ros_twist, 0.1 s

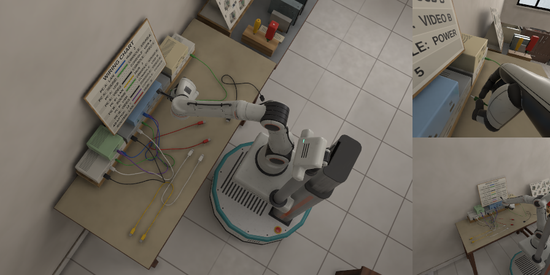R 641 3 62, 42 0 -91, 0 -100 0, 0, tips 28 52 155, 26 77 157, 9 64 89, -14 61 80, -31 59 72. Base. Camera 127 744 1973, 13 -31 -94, -85 -52 6

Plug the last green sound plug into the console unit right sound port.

twist: {linear: {x: 0.025, y: 0.001, z: -0.001}, angular: {x: 0.00, y: 0.00, z: 0.00}}
gripper: {position: 0.000}
thumb: {thumb_x: 0.000, thumb_y: 0.000, thumb_z: 0.000}
index: {index_x: 0.000, index_y: 0.000, index_z: 0.000}
middle: {middle_x: 0.000, middle_y: 0.000, middle_z: 0.000}
ring: {ring_x: 0.000, ring_y: 0.000, ring_z: 0.000}
little: {little_x: 0.000, little_y: 0.000, little_z: 0.000}
cmd_vel: {linear: {x: 0.000, y: 0.000}, angular: {z: 0.00}}
